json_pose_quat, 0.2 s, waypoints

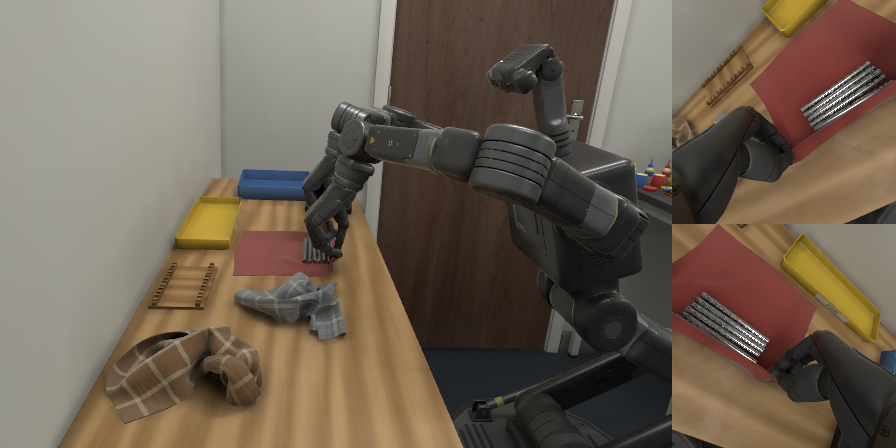R 570 -107 852, -30 1 -95, 95 -3 -30, 0, tips 17 51 120, 27 52 126, 5 41 119, -11 43 56, -22 42 51. L 570 106 849, -30 1 -95, -95 3 30, 0, tips 18 -44 122, 17 -55 125, 5 -42 120, -10 -43 56, -22 -42 51. Base. Camera 668 1080 1231, -9 -94 -32, -100 8 6
{"right": {"position": [0.570, -0.107, 0.852], "rotation": [0.109, -0.709, -0.689, 0.105], "gripper": 0.000, "thumb": [0.017, 0.051, 0.120], "index": [0.027, 0.052, 0.126], "middle": [0.005, 0.041, 0.119], "ring": [-0.011, 0.043, 0.056], "little": [-0.022, 0.042, 0.051]}, "left": {"position": [0.570, 0.106, 0.849], "rotation": [0.107, 0.688, -0.709, -0.110], "gripper": 0.000, "thumb": [0.018, -0.044, 0.122], "index": [0.017, -0.055, 0.125], "middle": [0.005, -0.042, 0.120], "ring": [-0.010, -0.043, 0.056], "little": [-0.022, -0.042, 0.051]}, "base": [0.000, 0.000, 0.000]}

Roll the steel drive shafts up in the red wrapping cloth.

{"right": {"position": [0.584, -0.107, 0.849], "rotation": [0.131, -0.705, -0.685, 0.127], "thumb": [0.020, 0.073, 0.108], "index": [0.019, 0.034, 0.117], "middle": [0.004, 0.037, 0.117], "little": [-0.021, 0.041, 0.051]}, "left": {"position": [0.583, 0.106, 0.846], "rotation": [0.128, 0.684, -0.706, -0.132], "thumb": [0.020, -0.070, 0.108], "index": [0.020, -0.036, 0.117], "middle": [0.005, -0.037, 0.117]}}
